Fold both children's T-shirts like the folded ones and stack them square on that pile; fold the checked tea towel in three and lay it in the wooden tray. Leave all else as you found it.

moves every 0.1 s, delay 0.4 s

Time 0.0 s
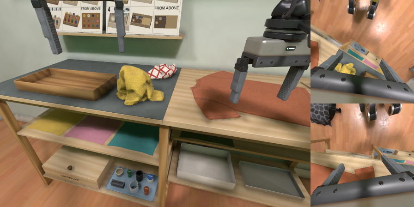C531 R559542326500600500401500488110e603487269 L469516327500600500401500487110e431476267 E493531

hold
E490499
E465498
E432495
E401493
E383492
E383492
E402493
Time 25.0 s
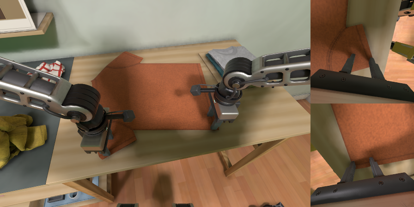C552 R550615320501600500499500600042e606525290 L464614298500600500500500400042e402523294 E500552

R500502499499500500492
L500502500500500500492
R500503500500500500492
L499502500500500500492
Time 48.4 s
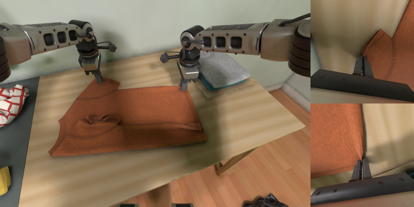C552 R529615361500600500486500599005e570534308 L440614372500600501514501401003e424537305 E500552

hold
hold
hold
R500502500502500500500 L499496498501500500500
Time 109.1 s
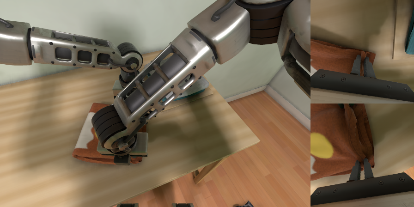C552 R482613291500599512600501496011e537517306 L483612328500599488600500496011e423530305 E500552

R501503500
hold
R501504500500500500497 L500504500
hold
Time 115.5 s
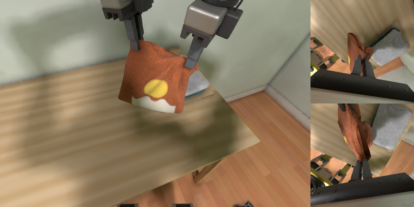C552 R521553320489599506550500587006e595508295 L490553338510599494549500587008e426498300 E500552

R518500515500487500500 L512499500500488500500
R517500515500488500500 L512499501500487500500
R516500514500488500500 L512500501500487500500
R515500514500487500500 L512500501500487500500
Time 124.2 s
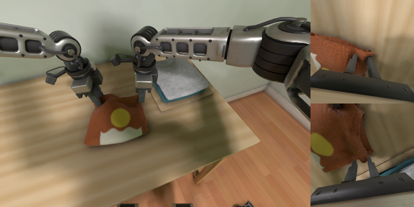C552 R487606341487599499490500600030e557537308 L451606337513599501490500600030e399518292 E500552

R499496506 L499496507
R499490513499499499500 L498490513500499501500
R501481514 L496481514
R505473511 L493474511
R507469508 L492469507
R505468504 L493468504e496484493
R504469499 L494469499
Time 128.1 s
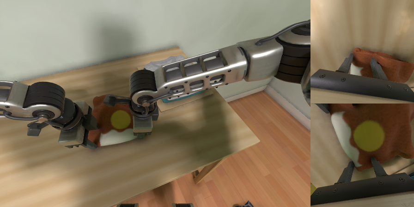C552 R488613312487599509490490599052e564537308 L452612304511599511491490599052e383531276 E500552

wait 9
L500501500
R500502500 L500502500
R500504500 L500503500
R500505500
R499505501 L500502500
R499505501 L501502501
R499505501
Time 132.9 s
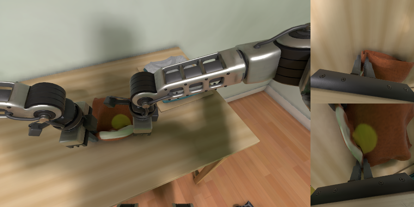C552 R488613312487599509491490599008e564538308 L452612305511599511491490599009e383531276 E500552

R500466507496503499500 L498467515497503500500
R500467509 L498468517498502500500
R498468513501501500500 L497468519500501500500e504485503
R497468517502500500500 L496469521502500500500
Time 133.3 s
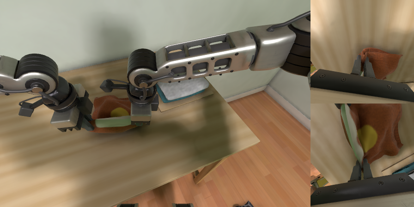C552 R488601313487599504494496600008e565532308 L451600310511599505493496600009e383526276 E500552

R496469521503500500500 L495469522503500500500
R496469523503500500500 L496470523503500500500
R498470523503500500500 L498470521503500500500
R500470522503500500500 L500469519504500500500
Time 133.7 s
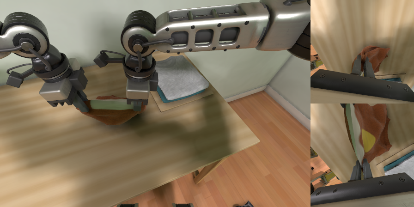C552 R487586317488599501497498600008e565525308 L450586317512599502497499600009e385520277 E500552

R502468520504500500500 L503468516504499500500
R504468517505499500500 L506468514504499500500
R507467516505498501500 L508468513505498501500
R508468515505498501500 L508468512505498501500e509484505
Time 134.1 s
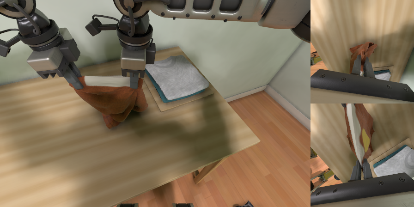C552 R486573326488599505497494600008e563518308 L449572326512599506497494600009e386515278 E500552

R508473512505499500500 L507473510505498500500e508485503
R506480508504499500500 L505480507
R504489505 L503490504502500500500
L501496502501500500500
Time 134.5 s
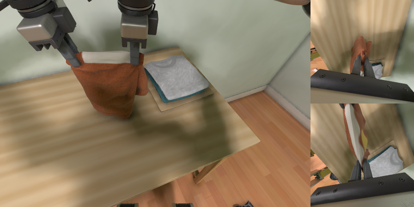C552 R487560333488599511496489599008e563512307 L451560332512599511495489599009e389510280 E500552

hold
L500500500
hold
hold
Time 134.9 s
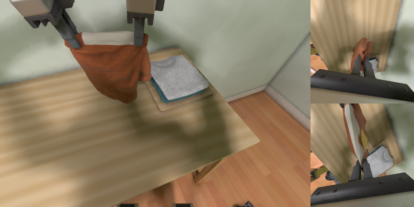C552 R490550338487598516494483598008e565508306 L453549336511598517493483598009e392505281 E500552

hold
hold
hold
hold
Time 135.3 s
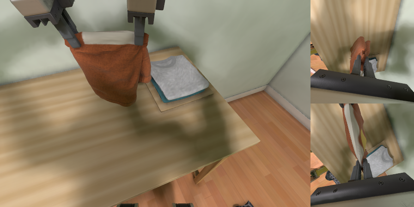C552 R490550338487598516494483598008e565508306 L453549336511598518493483598009e392505281 E500552

hold
hold
hold
hold
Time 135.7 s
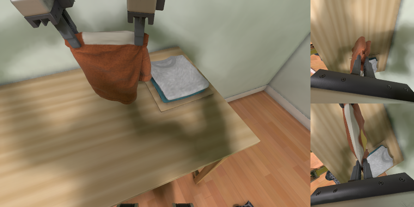C552 R490550338487598516494483598008e565508306 L453549336511598518493483598009e392505281 E500552

hold
hold
hold
hold
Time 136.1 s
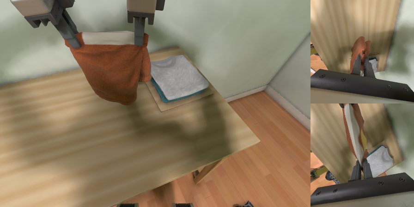C552 R490550338487598516494483598008e565508306 L453549336511598518493483598009e392505281 E500552

hold
R505498507502499500500 L505499506502499500500
R511496516504498500500 L511497513504498501500
R517495524506496501500 L518496520506497501500
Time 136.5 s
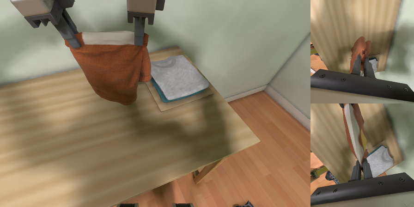C552 R490550338487598516494483598008e565508306 L453549336511598518493483598009e392505281 E500552

R521495530507496501500 L522495525508496501500
R522495532507496501500 L523496527508495501500
R522496533508495501500 L523496527508495501500
R522497533508495501500 L523497526509496501500
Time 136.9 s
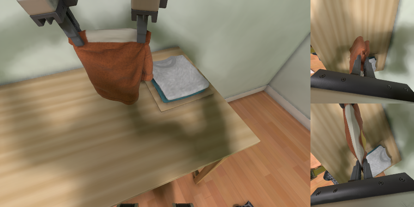C552 R492549341487597519492480598008e566508306 L456549339510597520492481598009e394505283 E500552

R521498532508495501500 L522497526509496501500
R520498532508496501500 L522498527508496501500
R520498533508495501500 L522498527508495501500
R520499533509495502500 L521499527509495502500
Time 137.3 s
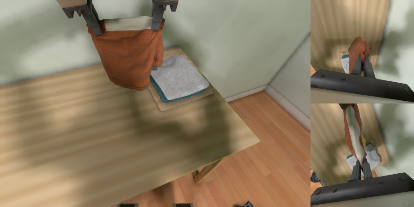C552 R501547355483595528486470594007e572509305 L465547350507595531486470594009e403502290 E500552

R520500533509495503500 L521500527509495502500
R519500533509495503500 L521501527509495502500
R519501533509495503500 L521502527509494503500e532498509
R518503533508495502500 L520502527509494503500
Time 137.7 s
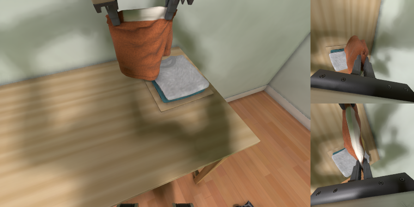C552 R510546369480591537480459589007e577511304 L475546361503591542481459589009e415501296 E500552

R518503534508495502500 L520503527509495503500
R516504534509494503500 L519505527509495502500
R516505533509495503500 L518505526509495502500
R514505527507496502500 L516503522508496502500
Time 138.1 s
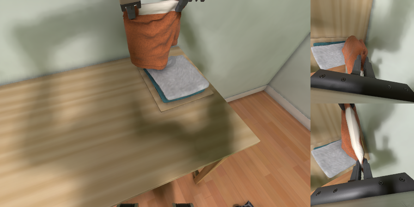C552 R518547383473584546476447581007e580515304 L484547373496585553476448582009e428501301 E500552

R510504520506497501500 L512503516506497502500
R505501511504498501500 L506501509503498501500
hold
hold
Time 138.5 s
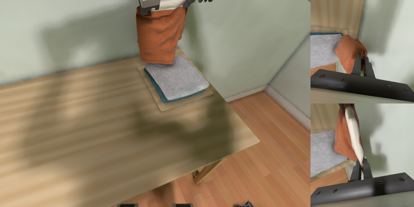C552 R526549398466577554472437572007e578520305 L492549384488577562472437573009e443504305 E500552

L500500499501500500500
hold
hold
hold
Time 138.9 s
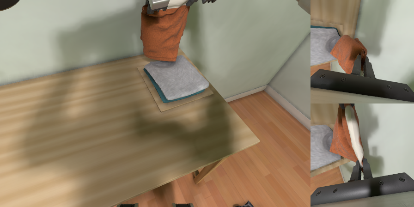C552 R529550403463574556471433568007e575522306 L495550389485574566471433569009e449506305 E500552

hold
hold
hold
hold
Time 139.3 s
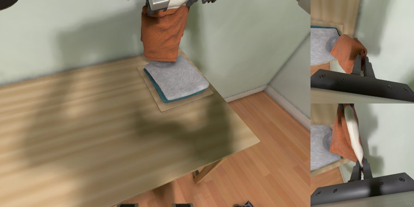C552 R529550403463574556471433568007e576522306 L495550389485574566471433568009e449506305 E500552

hold
hold
hold
R497499509502500501500 L497500509502500501500
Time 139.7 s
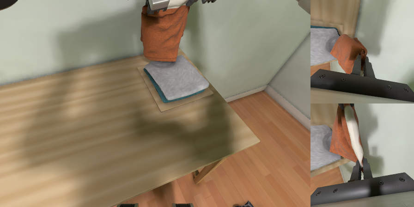C552 R529550403463574556471433568007e576522306 L495550389485574566471433568009e449506305 E500552

R494499519505500502500 L493500519505500502500
R491501526507500503500 L491501525508500503500
R491502527508500503500 L491501526509499503500
R493504520508500503500 L493504521509499503500
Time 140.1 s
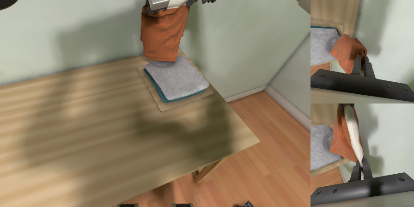C552 R529550403463574556471433568007e576522306 L495550389485574566471433568009e449506305 E500552

R496508513507500503500 L496508513508500503500
R500515507 L498515506
R500520501 L500520500500500500500e496519504
R505516490499500499500 L505518489497500499500e489524504
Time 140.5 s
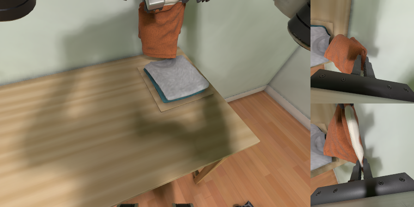C552 R525550413460567562473426562007e563523309 L492550398482567572473426562009e453510306 E500552

R510511479496500498500 L509511479496500498500e487523505
R513508473495500498500 L512506474496500498500e486521502
R511508472495500498500 L510506473496500498500e489520502
R511509474495500498500 L510508475496499498500e493521501
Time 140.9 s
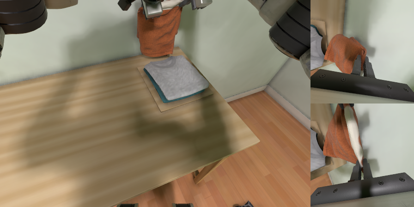C552 R524556416458562566475422558007e561527309 L491556402481562576475422557009e453515307 E500552

R511509475495500498500 L510509476496499498500
R510509476495500498500 L510509476495500498500e499520500
R510509476495500498500e521497490 L510509476495500498500e500522499
R510509477495499498500 L510510477495500498500e502522498
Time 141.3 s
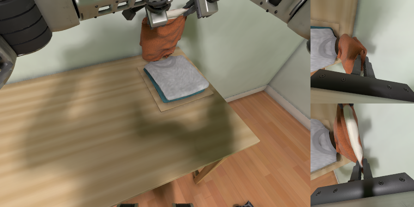C552 R529560406460567562473426562007e579529306 L495560392483567572473427562009e447524309 E500552

R510510477495499498500 L510511477496500498500e504522498
R510513477495500498500 L510512477496500498500e503521497
R509514478495500498500 L509513478495500498500e505522496
R509514479495500498500 L509514479495500498500e508521496
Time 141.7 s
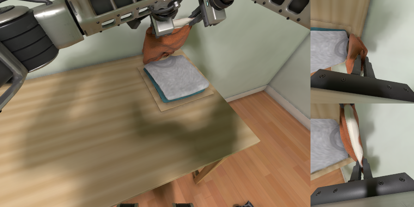C552 R533564395463573557471432567007e590529301 L500564381485573567471432567009e446533308 E500552

R509516479495500498500 L509516479495499498500e507522494
R509517479495500498500 L509517479495499498500e507521494
R509517480495500498500 L509518480495500498500e507521493
R508518481495500498500 L509518481495500498500e507521492
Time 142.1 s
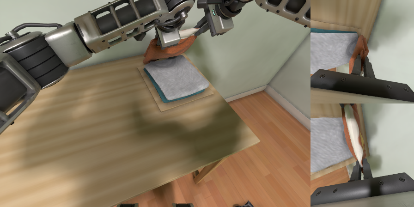C552 R537569386465578552469438572007e597529297 L504569371487577562469438572009e447542307 E500552

R507518482495500498500 L508519482495500498500e506521491
R507520482495499498500 L507520482495500498500e506520491
R507520483495499498500 L507520483495500498500e505519491
R507521484495500498500 L507521484495500498500e505518490
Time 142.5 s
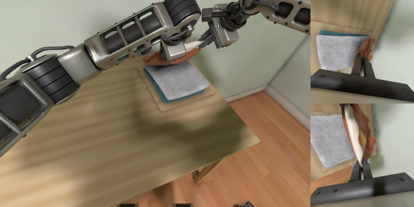C552 R541576377467582546467444576007e602530293 L508576362489582556467444576009e450552304 E500552

R506522486495500498500 L506521486495500498500e505517490
R506519489496500498500 L505519488496500498500e503514491
R504514491497500499500 L504514491497500499500e502511493
R502507495498500499500 L502507496
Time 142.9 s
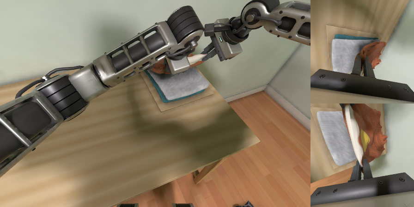C552 R545584369469586540465450580007e606532290 L511584355492586550465450580009e453560300 E500552

hold
L500500500
hold
hold
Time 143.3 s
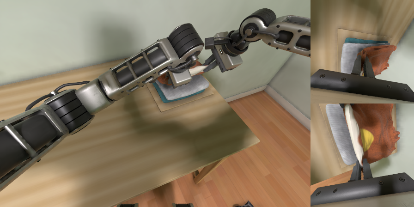C552 R547592364471589535464456582007e607534288 L513592350494589545464456582009e454567297 E500552

hold
R500504495499500500500 L501504495499500499500
R501508491498500500500 L501509491498500498500
R501511490498500499500 L501511490497500498500e500511493
R500511493498500499500 L501511492497500499500e501510493
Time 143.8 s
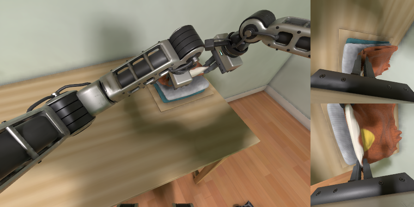C552 R547593364472590535464457583007e607534289 L513593349494589545464456582009e455567297 E500552

R500513494497500499500 L501513493497500499500
R500513495496500499500 L500513495497500499500
R500509497 L499508498498500499500
L499504499
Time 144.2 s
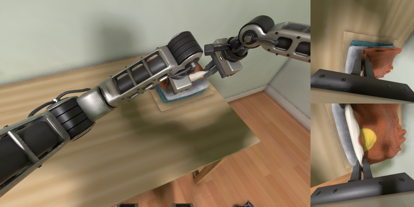C552 R547596360473590533464459584007e608535288 L514596346496591542464459584008e454570295 E500552

hold
hold
hold
L500500500500500500500
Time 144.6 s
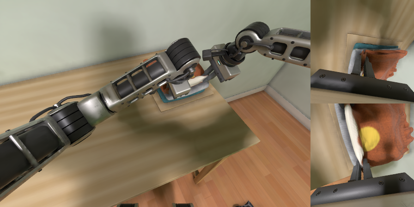C552 R547600359473592530464462585007e607537288 L514600345497592540463462585008e454572293 E500552

hold
hold
hold
L500500500
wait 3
R500502500500500499516 L500501500500500500515
hold
R500501500500500500500
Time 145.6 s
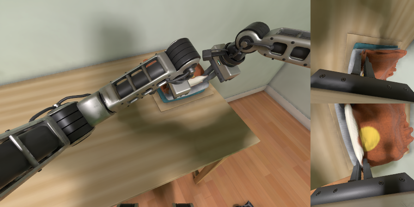C552 R547600359473592530464462585007e607537288 L514599345497591541463461584008e454572293 E500552

R500499500
hold
hold
hold
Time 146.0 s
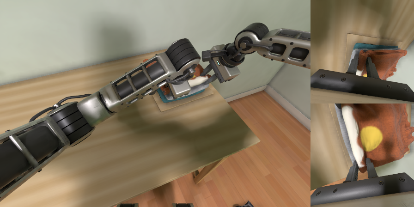C552 R547600359474592530463462585023e607537288 L514600345497591541463461584023e454572293 E500552

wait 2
R502500495496500499500 L502503494496502500500
R505500489493500497500 L505505487493505501500
R507499483490500496500 L507503482491509501500
R508497481489500495500 L508499480491512502500
R507493483490500495500 L506494483492514502500e499493505
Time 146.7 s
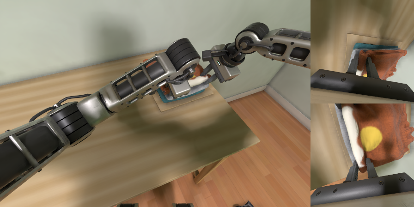C552 R547600359474592530463462585023e607537288 L514599345497591541463461584023e454572293 E500552

R505490488491500496500 L504490488494515502500e495488510
R503486492493500498500 L499486493496515502500e493486511
R502482495496500498500 L498482496496516502500e492483512
R502479497497500498500 L497479497497516502500e492480513
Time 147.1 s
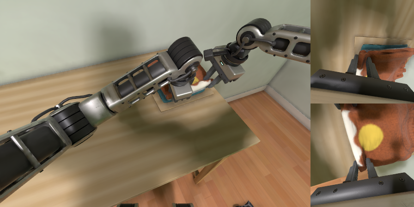C552 R550600353479596517462476589023e607535288 L516600338500595530474471592024e455572293 E500552

R501478498497500499500 L496478497497515502500e493481511
R500479499497501499500 L495479497497515502500e491481510
R501480500497502499500 L494480497497516501500e488479511
R501481501497503499500 L492481497498516501500e485479510
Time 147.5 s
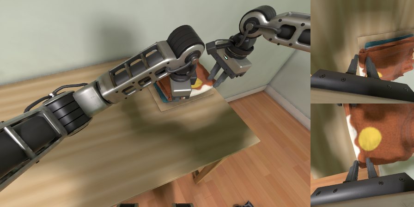C552 R552593349483598508461486591023e607532289 L517594334503597523497477597023e453566297 E500552

R502481503497503499500 L490480497498516501500e484478509
R503481503497503499500 L488480498497516500500e483477508
R504480504497503499500 L487481499497516500500e482477507
R504481505497504499500 L485481500497515500500e481478505
